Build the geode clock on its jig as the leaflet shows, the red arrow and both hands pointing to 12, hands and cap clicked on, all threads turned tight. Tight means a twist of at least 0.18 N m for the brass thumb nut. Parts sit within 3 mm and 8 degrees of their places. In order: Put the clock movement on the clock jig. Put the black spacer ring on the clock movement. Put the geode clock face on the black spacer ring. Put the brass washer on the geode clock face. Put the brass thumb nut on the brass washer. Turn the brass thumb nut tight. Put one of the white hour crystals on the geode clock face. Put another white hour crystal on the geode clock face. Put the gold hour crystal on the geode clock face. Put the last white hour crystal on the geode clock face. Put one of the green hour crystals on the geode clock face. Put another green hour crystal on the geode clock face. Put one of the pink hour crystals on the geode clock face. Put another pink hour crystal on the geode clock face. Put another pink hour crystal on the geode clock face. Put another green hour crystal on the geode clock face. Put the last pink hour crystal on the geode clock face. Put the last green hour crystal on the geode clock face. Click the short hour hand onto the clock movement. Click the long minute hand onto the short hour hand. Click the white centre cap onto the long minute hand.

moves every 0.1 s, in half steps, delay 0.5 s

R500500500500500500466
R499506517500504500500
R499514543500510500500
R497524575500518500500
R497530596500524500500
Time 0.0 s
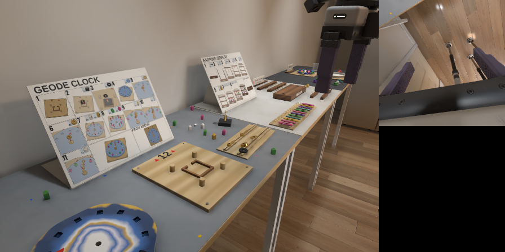C523 R568528362500600499577500564110e635502413

R495534609500528500500
R496536614500528500500
R497536615502528499500e540526515
R497534615503528501500e533522512
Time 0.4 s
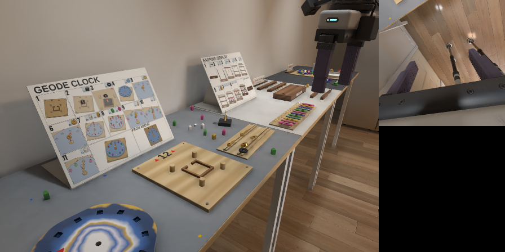C523 R568529368500600499579500561087e637503414

R497534615503528501500e528522511
R494536615501526502500e521524511
R494536615500526500500
R496536614500528500500
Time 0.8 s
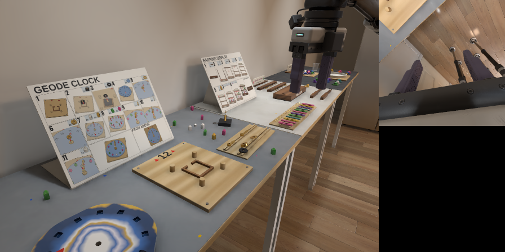C523 R567536390500600499589500545076e645510419

R496536614503528501500
R495536616503528501500
R494534615503528501500
R494536615500528500500
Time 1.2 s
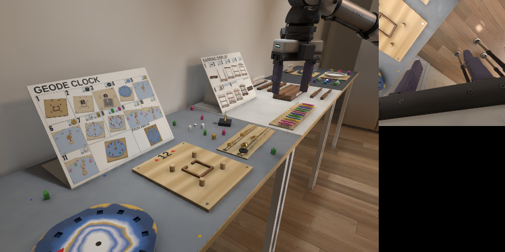C523 R566544413500600499596500527076e650515421

R494538612501528502500
R493542610501528502500
R494550607503526501500
R494560603502526499500
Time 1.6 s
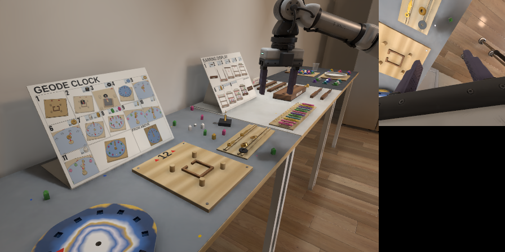C523 R565551436500600499600500508076e651519423

R493574591503520501500
R494586577
R495584553
R495572529
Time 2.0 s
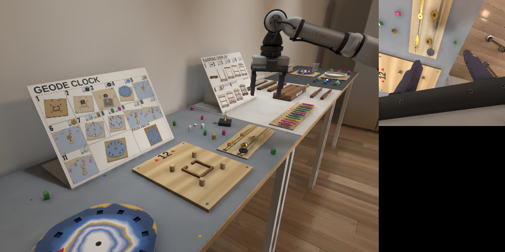C523 R564559459500600499599500488076e646523424

R496548512
hold
R500504500500500500500
hold
